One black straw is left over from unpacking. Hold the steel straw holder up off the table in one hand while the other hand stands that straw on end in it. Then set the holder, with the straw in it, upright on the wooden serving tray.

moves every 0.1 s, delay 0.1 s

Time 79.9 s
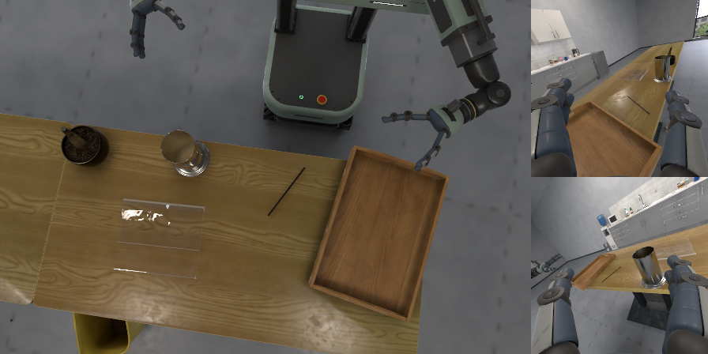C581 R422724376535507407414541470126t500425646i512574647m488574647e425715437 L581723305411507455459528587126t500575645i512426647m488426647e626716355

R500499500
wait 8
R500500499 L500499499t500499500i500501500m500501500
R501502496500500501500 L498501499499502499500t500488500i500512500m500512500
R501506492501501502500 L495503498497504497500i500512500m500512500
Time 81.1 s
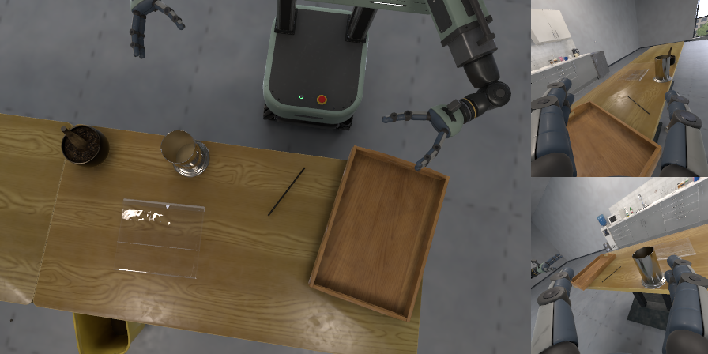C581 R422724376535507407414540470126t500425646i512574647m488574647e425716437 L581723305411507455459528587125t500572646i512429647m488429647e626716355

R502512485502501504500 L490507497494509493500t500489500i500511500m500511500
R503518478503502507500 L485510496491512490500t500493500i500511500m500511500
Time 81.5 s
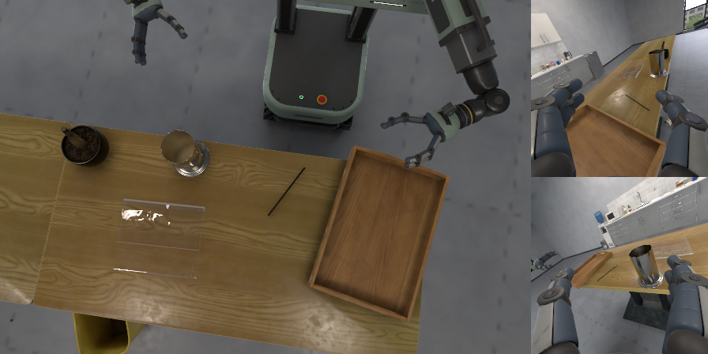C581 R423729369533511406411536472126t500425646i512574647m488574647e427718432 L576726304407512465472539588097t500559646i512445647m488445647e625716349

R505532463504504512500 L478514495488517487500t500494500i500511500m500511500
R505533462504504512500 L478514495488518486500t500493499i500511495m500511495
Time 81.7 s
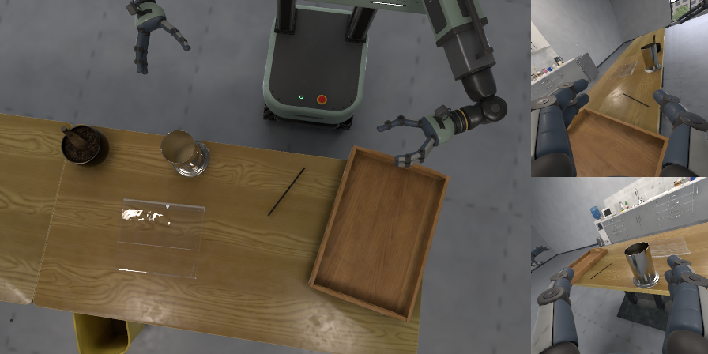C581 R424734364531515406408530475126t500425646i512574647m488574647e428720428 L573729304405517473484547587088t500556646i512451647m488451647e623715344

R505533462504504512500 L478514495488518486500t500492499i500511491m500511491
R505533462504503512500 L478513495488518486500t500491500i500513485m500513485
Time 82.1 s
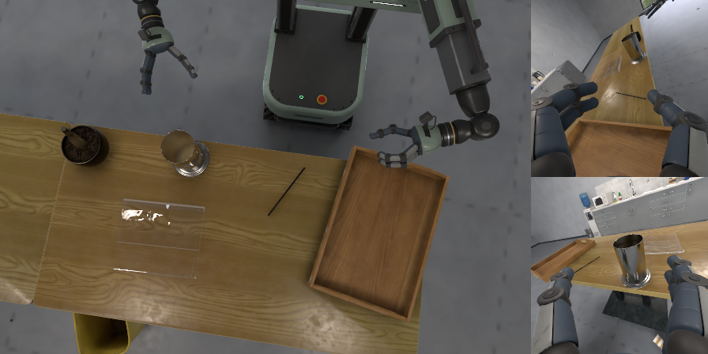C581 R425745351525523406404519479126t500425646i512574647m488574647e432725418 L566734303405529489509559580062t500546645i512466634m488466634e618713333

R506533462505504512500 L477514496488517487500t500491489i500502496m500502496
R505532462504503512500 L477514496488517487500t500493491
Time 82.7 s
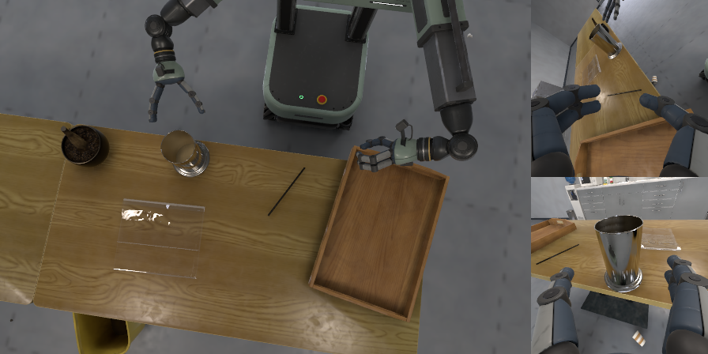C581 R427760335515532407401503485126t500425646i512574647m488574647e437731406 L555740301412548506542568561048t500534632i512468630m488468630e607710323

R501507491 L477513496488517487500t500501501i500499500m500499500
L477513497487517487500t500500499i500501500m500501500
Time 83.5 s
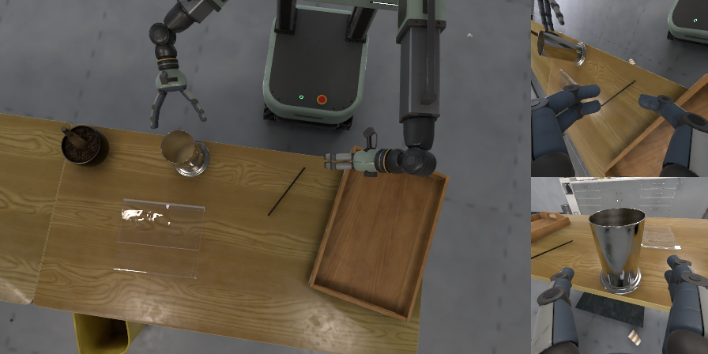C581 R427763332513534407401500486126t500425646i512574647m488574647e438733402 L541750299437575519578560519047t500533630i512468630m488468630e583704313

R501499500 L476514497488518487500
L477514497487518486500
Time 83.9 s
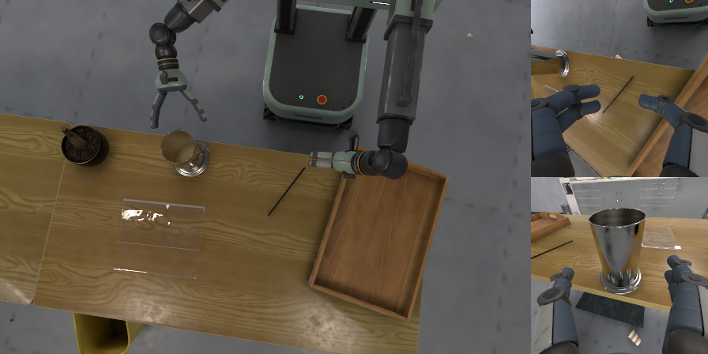C581 R427763332513534407401500486126t500425646i512574647m488574647e438733402 L533755298453586519587549494047t500533630i512468630m488468630e569703311

L478514498488517486500
L480515498488517486500
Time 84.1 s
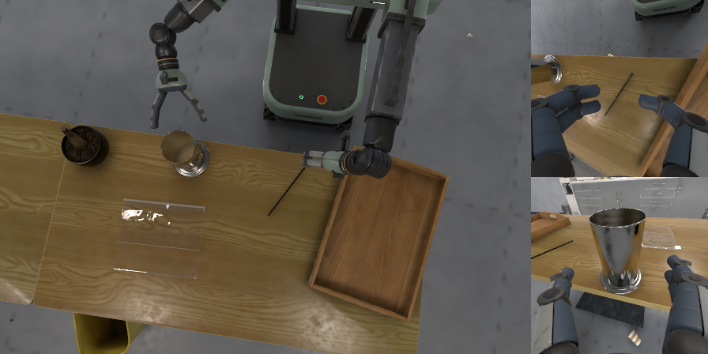C581 R427763332513534407401500486126t500425646i512574647m488574647e439733402 L529759298464592516590539480047t500533630i512468630m488468630e558702312

L482517499488517487500
L484518499487517487500
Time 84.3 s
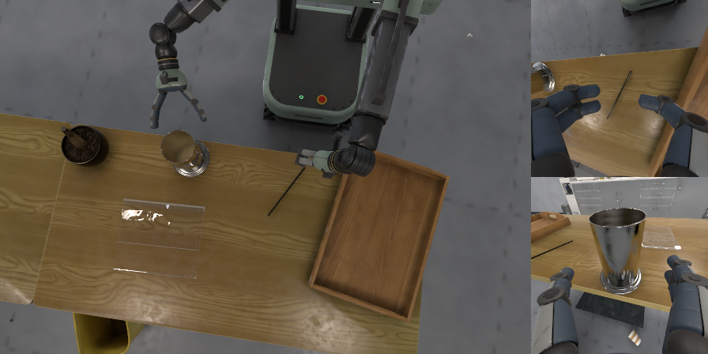C581 R427763332513534407401500486126t500425646i512574647m488574647e439733402 L526761297473595513590530469047t500533630i512468630m488468630e551703313

L486520499487517487500
L488520499487517486500
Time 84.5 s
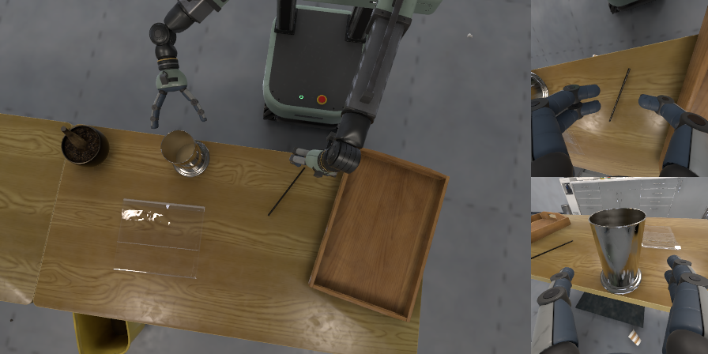C581 R427763332513534407401500486126t500425646i512574647m488574647e439733402 L524764297478597509589524461047t500533630i512468630m488468630e548704314

L490521500488517487500
L492522500489515488500
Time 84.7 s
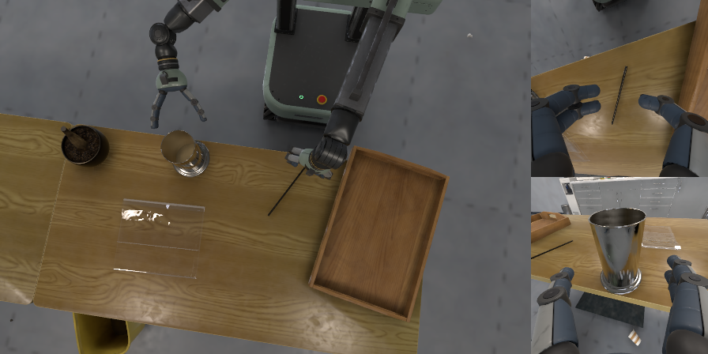C581 R427763332513534407401500486126t500425646i512574647m488574647e439733402 L522767297487599504586514451047t500533630i512468630m488468630e542706317

L495523501492511491500
L497522500495507494500
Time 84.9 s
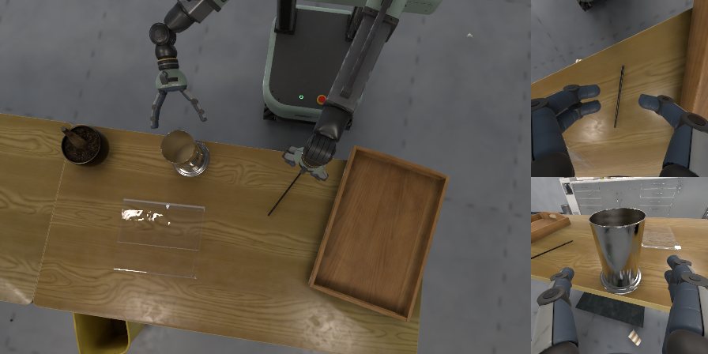C581 R427763332513534407401500486126t500425646i512574647m488574647e439733402 L521772297495600498581503442047t500533630i512468630m488468630e535710320

L499515500
hold
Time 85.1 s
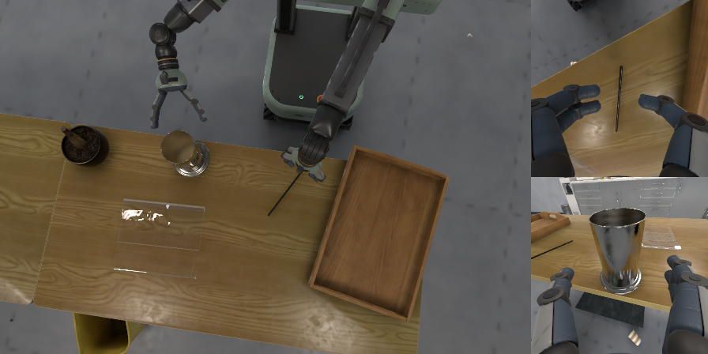C581 R427763332513534407401500486126t500425646i512574647m488574647e439733402 L521775297497600496580500440047t500533630i512468630m488468630e534712321

hold
hold
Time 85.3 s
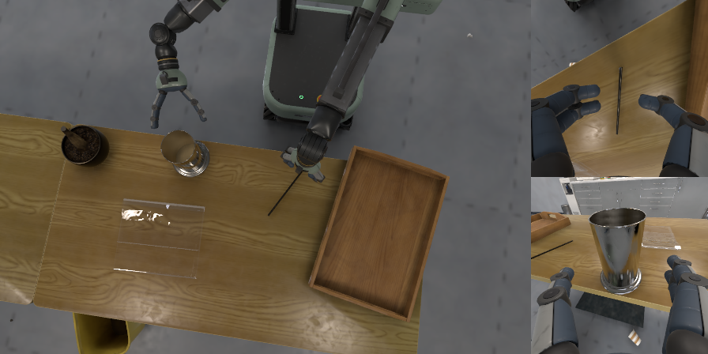C581 R427763332513534407401500486126t500425646i512574647m488574647e438733402 L521776297497600496580500439047t500533630i512468630m488468630e534713321

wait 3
R501498500 L501498500
hold
hold
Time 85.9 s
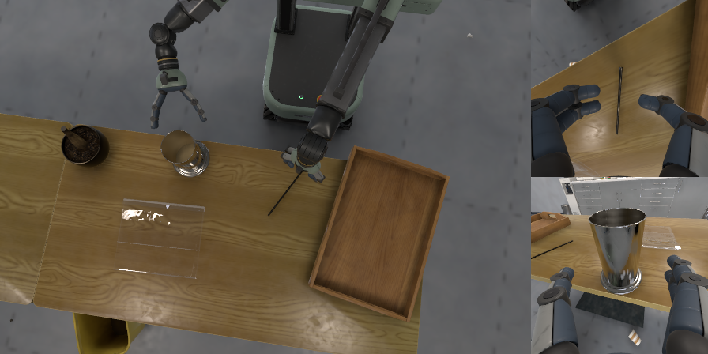C581 R427762332513534407401500486126t500425646i512574647m488574647e439733402 L521776297497600496580500440047t500533630i512468630m488468630e534713321

hold
R501501493t500505500i500495500m500495500 L501506500t500495499i500506500m500506500
R502504485 L501514500t500489499i500512500m500512500
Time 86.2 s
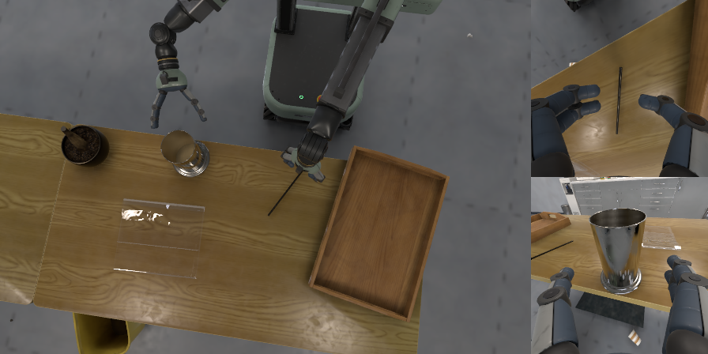C581 R427762332513534407401500486126t500425646i512574647m488574647e439733402 L521776297497600496580500440047t500533630i512468630m488468630e534713321

R505509469i500496500m500496500 L501527500t500490500i500512500m500512500
R507514457t500504500i500496500m500496500 L502535500t500497500i500501500m500501500
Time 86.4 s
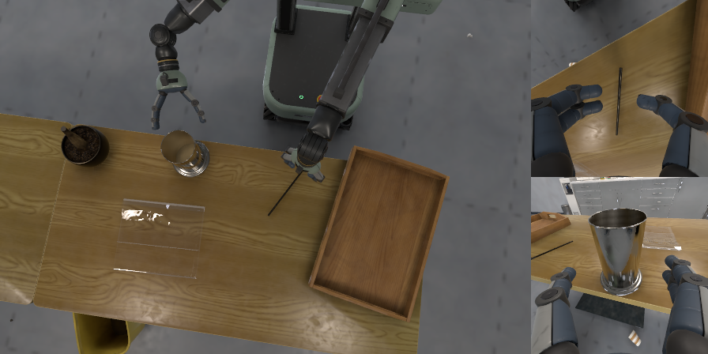C581 R427763329513534407401500486122t500430646i512569647m488569647e439734399 L521778297497600496580500440033t500526629i512475631m488475631e534716321

R508516451i500496500m500496500 L502536500t500497499i500502499m500502499
R507515454t500503500i500496500m500496500 L501530500t500499500i500505500m500505500
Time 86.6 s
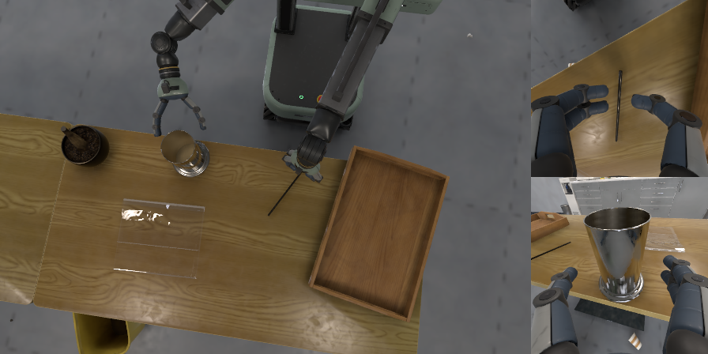C581 R428765324513534407401500486120t500431646i512568647m488568647e439735396 L521783297497600496580500440028t500523630i512479631m488479631e534719321

R506512463t500503500i500496500m500496500 L500522500t500498500i500505500m500505500
R505509473i500496500m500496500 L500516501t500497500i500504500m500504500
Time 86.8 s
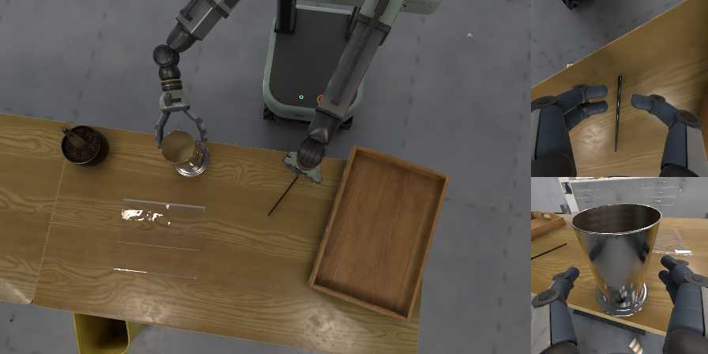C581 R429768316513534407401500486114t500433646i512565647m488565647e439738389 L521788297497600496580500440026t500523629i512479630m488479630e534723321

R503505484t500503500i500496500m500496500 L500510500t500496500i500502500m500502500
Rt500503500i500497500m500496500 Lt500498500i500501500m500501500
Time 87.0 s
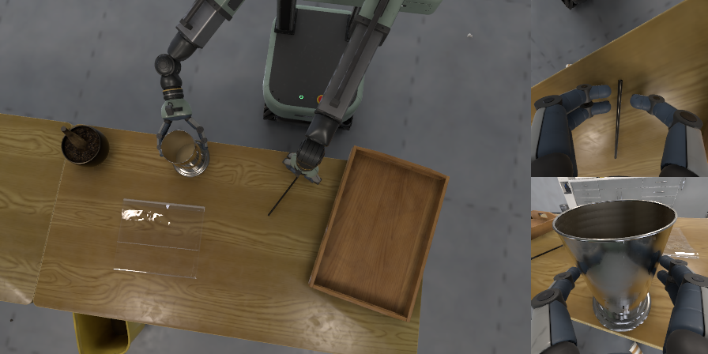C581 R430770311513534407401500486110t500435646i512562647m488562647e439740384 L521792297497600496580500440022t500522629i512482630m488482630e534726321

Rt500503500i500496500m500496500 L501501500t500495497i500505498m500505498
Rt500503500m500496500 Lt500498500i500500501m500500501
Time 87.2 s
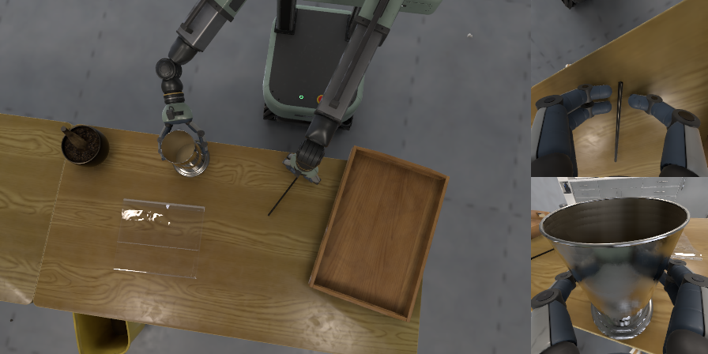C581 R430770309513534407401500486106t500437646i512560647m488560647e439740382 L521793297497600496580500440019t500520629i512483630m488483630e534727321

Rt500503500i500496500m500496500 Lt500497499i500503499m500503499
Rt500503500i500496500m500496500 Lt500501502i500498501m500498501
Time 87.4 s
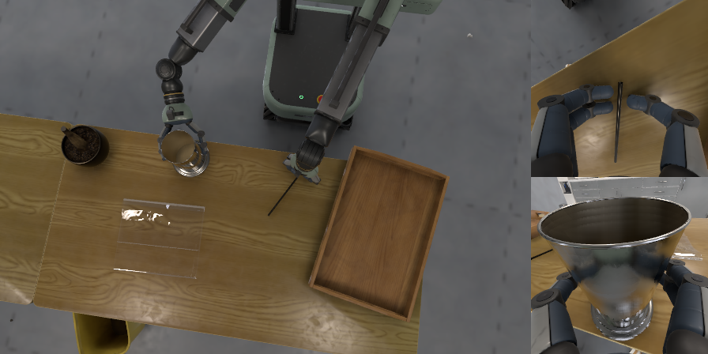C581 R430770309513534407401500486101t500439646i512558647m488557647e439740382 L521793297497600496580500440015t500517628i512485630m488485630e534727321

Rt500503500m500496500 Lt500496501i500504500m500504500
Rt500503500i500496500m500501500 Li500504501m500504501
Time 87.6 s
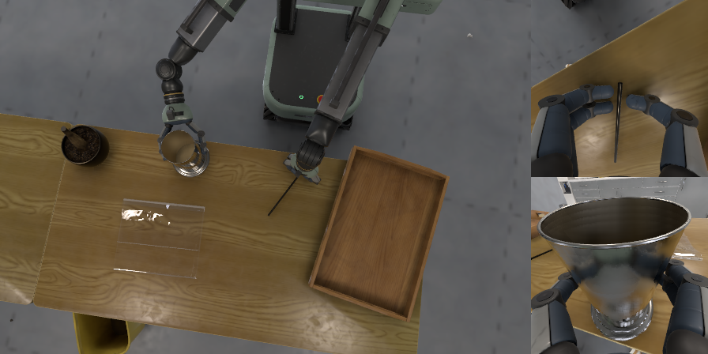C581 R430770309513534407401500486097t500441646i512555647m488556647e439740382 L521793297497600496580500440015t500517629i512485630m488485630e534727321

Rt500503500i500496500 Lt500495500
Rt500499500i500496500 Lt500496500i500505500m500505500
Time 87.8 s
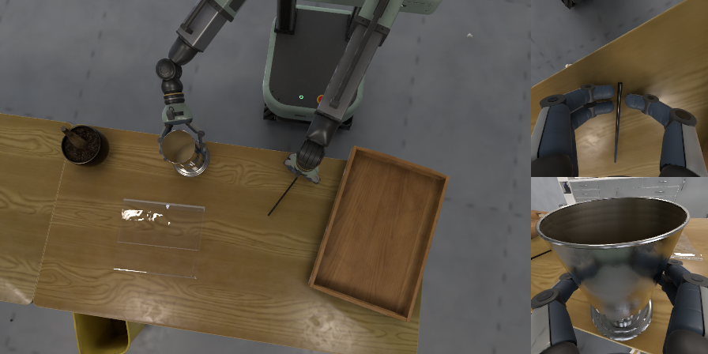C581 R430770309513534407401500486095t500442646i512554647m488555647e439740382 L521793297497600496580500440010t500515629i512487630m488487630e534727321

Rt500505500m500496500 Lt500496500i500505500m500505500
Rt500518500i500488500m500486500 Lt500497500i500505500m500505500
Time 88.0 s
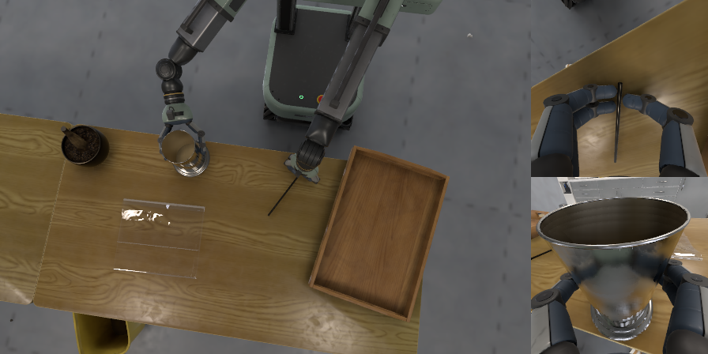C581 R430770309513534407401500486096t500442646i512553647m488556647e439740382 L521793297497600496580500440004t500512629i512490631m488490631e534727321

Rt500530499i500479500m500477500 Lt500496500i500505500m500505500
Rt500532498i500475499m500476500 Lt500501500i500501500m500501500
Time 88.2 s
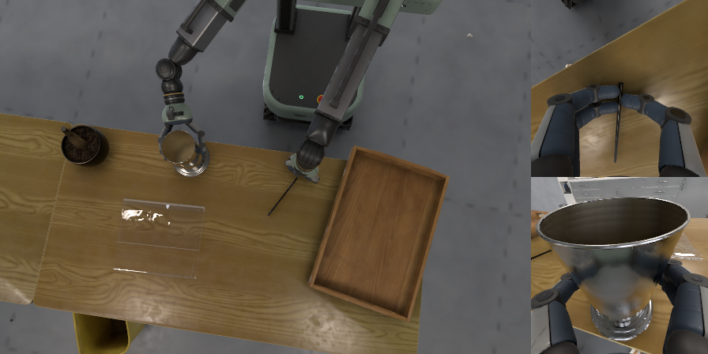C581 R430770309513534407401500486092t500444646i512553647m488554647e439740382 L521793297497600496580500440001t500510630i512492631m488492631e534727321

Rt500533497i500473498m500474499 Lt500499498i500501498m500501498
Lt500497497i500502498m500502498
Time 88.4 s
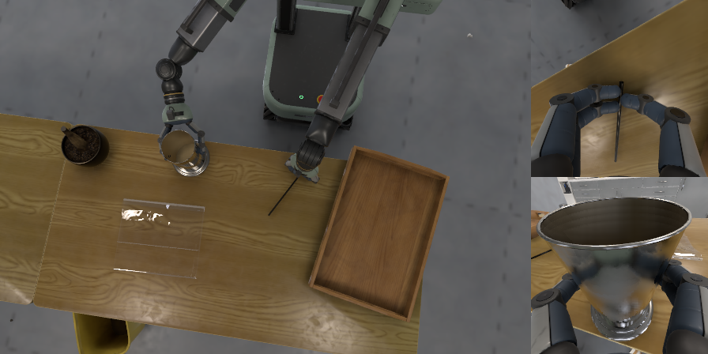C581 R430770309513534407401500486090t500446646i512552647m488554647e439740382 L521793297497600496580500440000t500510630i512493631m488493631e534727321

Li500501499
Rm500473499 Li500502499
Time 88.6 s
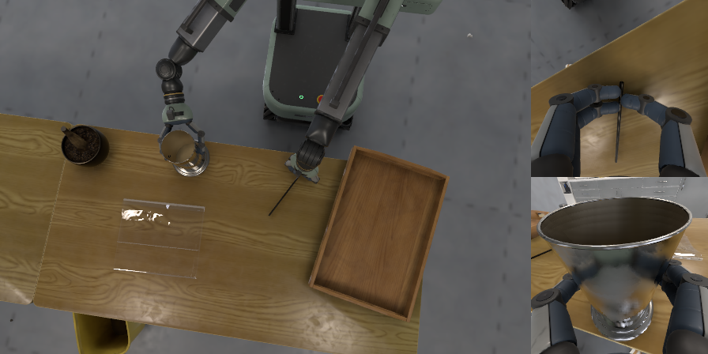C581 R430770309513534407401500486090t500446646i512552647m488554647e439740382 L521793297497600496580500440000t500510629i512493630m488493630e534727321

hold
hold
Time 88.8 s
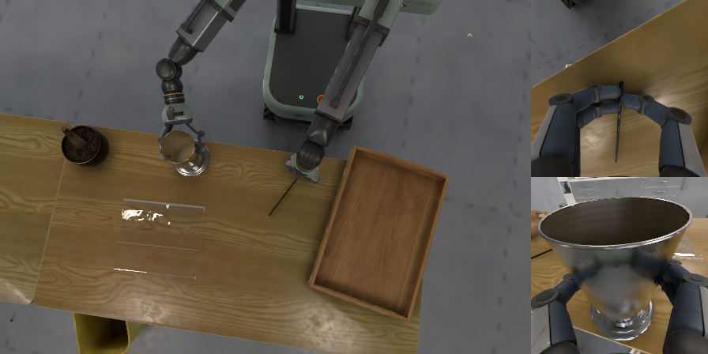C581 R430770309513534407401500486090t500446646i512552647m488554647e439740382 L521793297497600496580500440000t500510629i512493630m488493630e534727321

R501493500 L500496500
R501487500 L500493500
R501475500 L500488500
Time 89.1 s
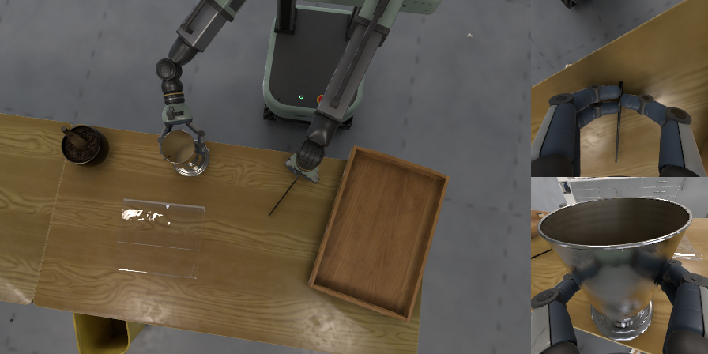C581 R430770309513534407401500486090t500446646i512552647m488554647e439739382 L521793297497600496580500440000t500510629i512493630m488493630e534727321

R501467500 L500485500
R501467501 L501478500
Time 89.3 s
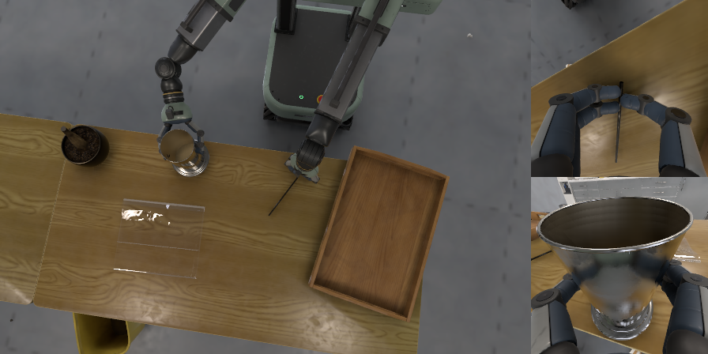C581 R430767309513534407401500486090t500446646i512552647m488554647e439738382 L521791297497600496580500440000t500510629i512493630m488493630e534726321

R500472501 L501472500
R500483501 L501472501
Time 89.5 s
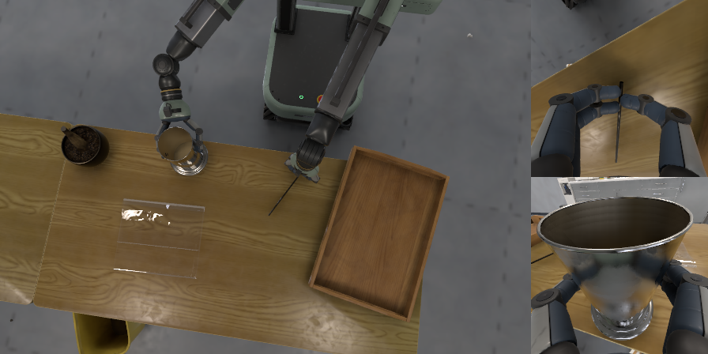C581 R430762309513534407401500486090t500446646i512552647m488554647e439733383 L521789297497600496580500440000t500510629i512493630m488493630e534724321

R500491500 L500477500
L500486500
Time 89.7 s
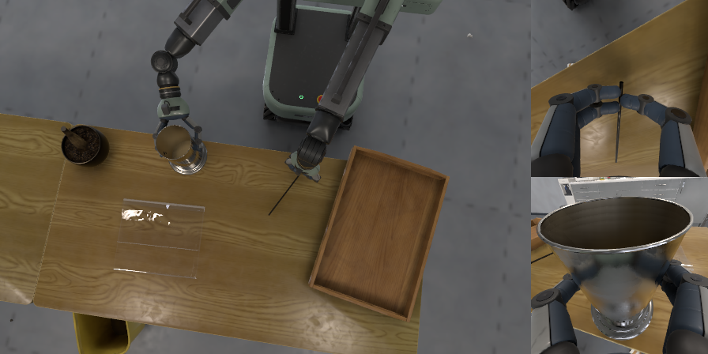C581 R430758309513534407401500486090t500446646i512552647m488554647e440730383 L521783297497600496580500440000t500510629i512493630m488493630e534718322

L500493500
hold
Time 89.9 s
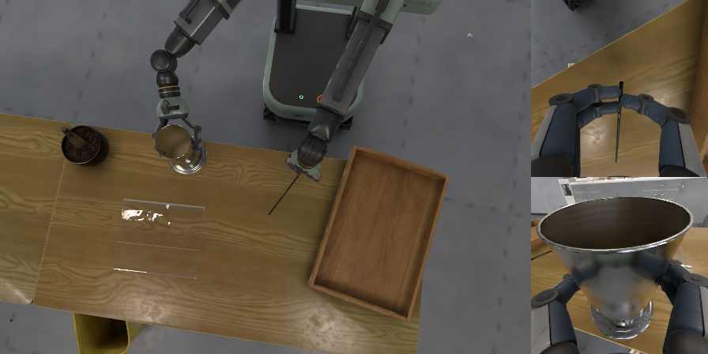C581 R430758309513534407401500486090t500446646i512552647m488554647e439730383 L521781297497600496580500440000t500510629i512493630m488493630e534717321

hold
hold
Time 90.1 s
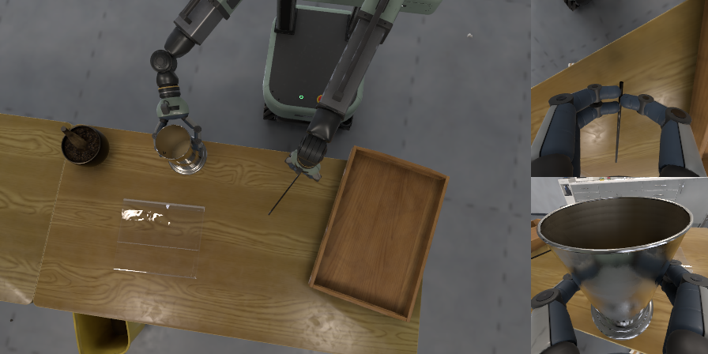C581 R430758309513534407401500486090t500446646i512552647m488554647e439730383 L521781297497600496580500440000t500510629i512493630m488493630e534717321

R506498499500499500500 L503494499501498501500
R512497498500498500500 L505488498503495503500
R525497496500495500500 L509478497507491505500
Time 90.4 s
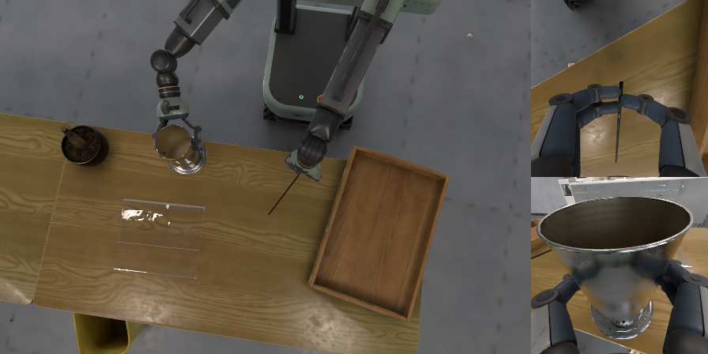C581 R430758309513534407401500486090t500446646i512552647m488554647e440730383 L521780297497600496580500440000t500510629i512493630m488493630e534717321

R536496493500493501500 L513470496510486507500
R546496491500490501500 L516464495512483509500
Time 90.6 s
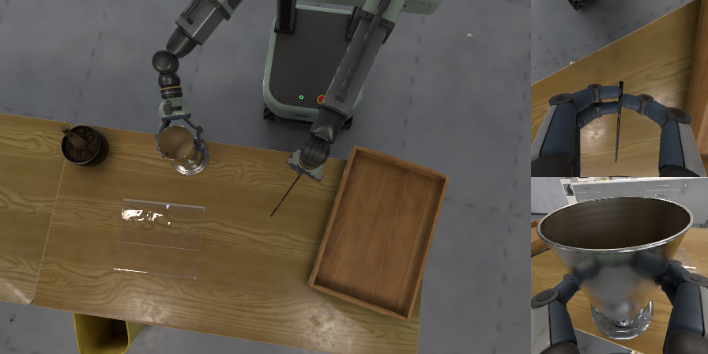C581 R435758308516534407401500483090t500446646i512552647m488554647e443730382 L523776296494600500583505445000t500510629i512493630m488493630e538712318

R552495490500489500500 L517460494513481510500
R555495489500488500500 L518459494513481510500
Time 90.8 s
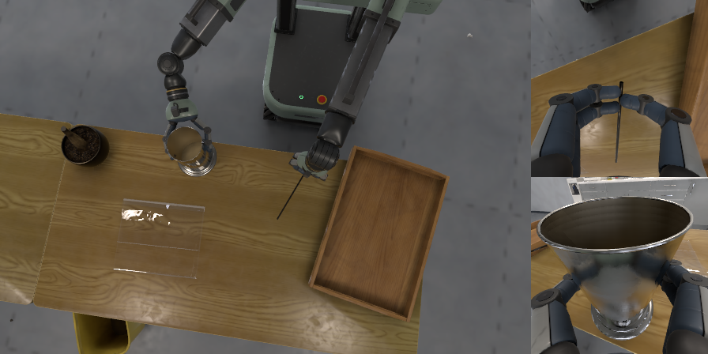C581 R440757307519534408402500479090t500446646i512552647m488554647e445729381 L524772296490599504587511451000t500510629i512493630m488493630e540710316

R557495489500488500500 L517458494514481510500
R557495489500488500500 L518458494514481510500
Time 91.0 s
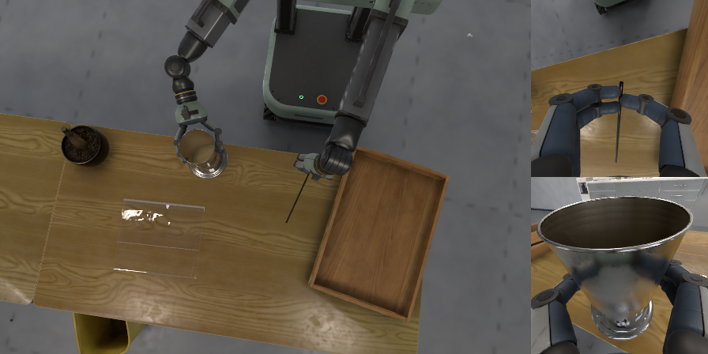C581 R449757305525534409404500473090t500446646i512552647m488554647e449729379 L527766295484598510591519462000t500510629i512493630m488493630e546705312

R556495489500488500500 L518459494514481510500
R556494489500488500500 L518459494514481510500
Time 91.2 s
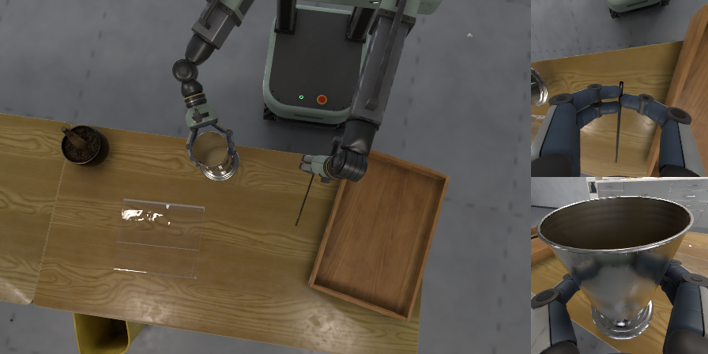C581 R461756303533534412406500465090t500446646i512552647m488554647e456728375 L530757294475595517593528477000t500510629i512493630m488493630e554698307

R556494489500488500500 L518459494514481510500
R557495489500488500500 L517459494513480510500
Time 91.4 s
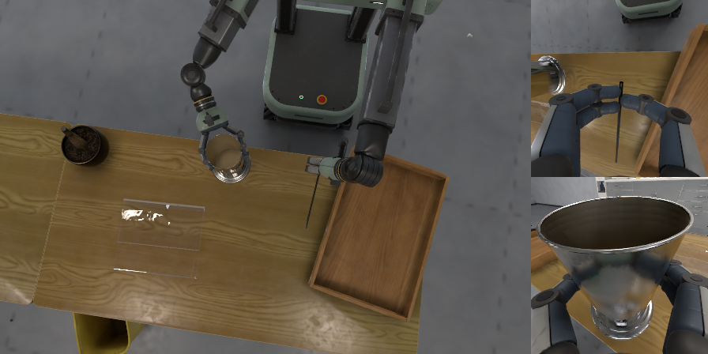C581 R468756301537534414408500461090t500446646i512552647m488554647e458728374 L532752293470593520593533486000t500510629i512493630m488493630e557696305

R557495489500488500500 L518459495513480510500
R557495489500488500500 L518459495513480510500
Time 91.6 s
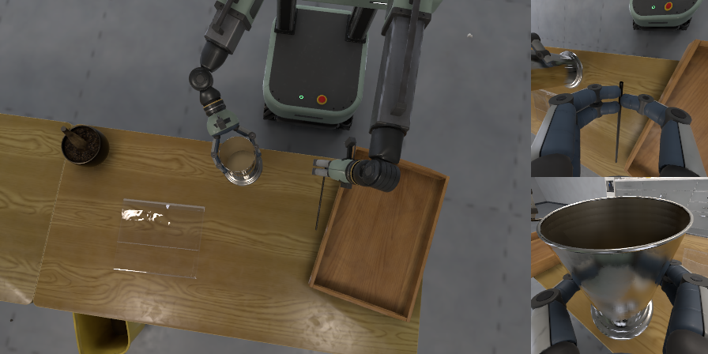C581 R479755299544535417412500453090t500446646i512552647m488554647e465727370 L535744292460589524592540503000t500510629i512493630m488493630e566691301

R557495489500488499500 L518458495514481511500
R556495489500488499500 L517459495514481511500
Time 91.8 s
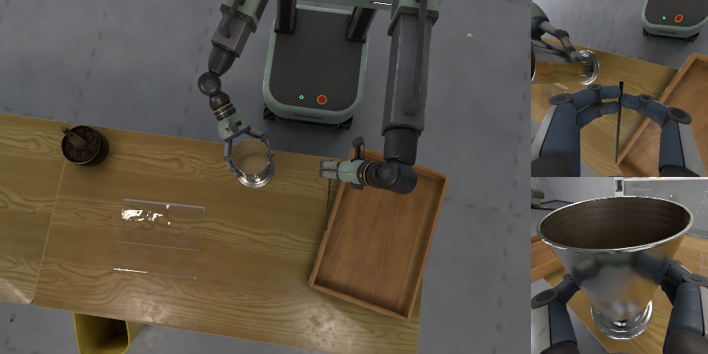C581 R489754297549535420415500447090t500446646i512552647m488554647e470727367 L538737291453584525588545516000t500510629i512493630m488493630e572687300

R556495489500488500500 L517459495514481511500
R556495489500488500500 L517459496514481510500
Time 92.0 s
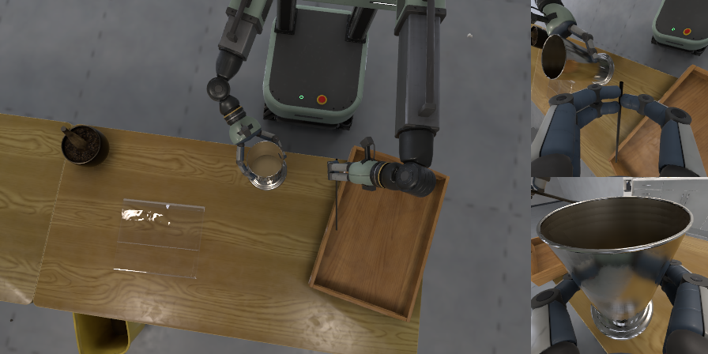C581 R496754295553534423418500443090t500446646i512552647m488554647e472726365 L540732290447581526584547526000t500510629i512493630m488493630e575686299

R557495489500488500500 L517459496514481510500
R557495489500488500500 L518459496514481510500
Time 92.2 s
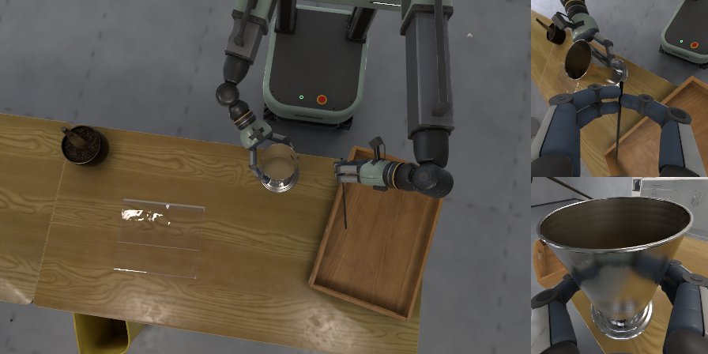C581 R507753293560535427423500437090t500446646i512552647m488554647e480726360 L543724289438574526576550541000t500510629i512493630m488493630e584682298

R557495489499488500500 L518459496513480510500
R556495489499488500500 L517460496513480510500
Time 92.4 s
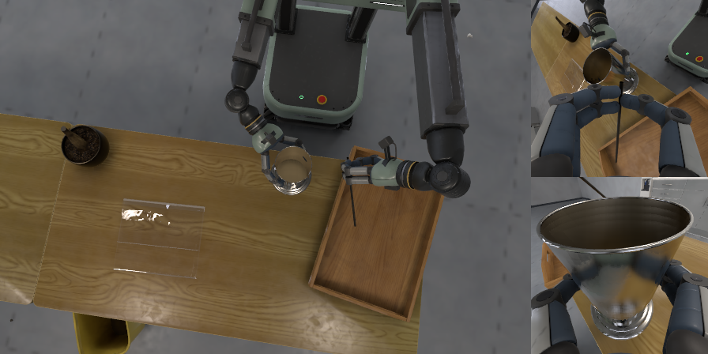C581 R514753292563535431426500433090t500446646i512552647m488554647e482726358 L545719289433570525571550550000t500510629i512493630m488493630e587680298

R556495489500488500500 L517459496513480510500
R556495489500489500500 L516459496514481511500
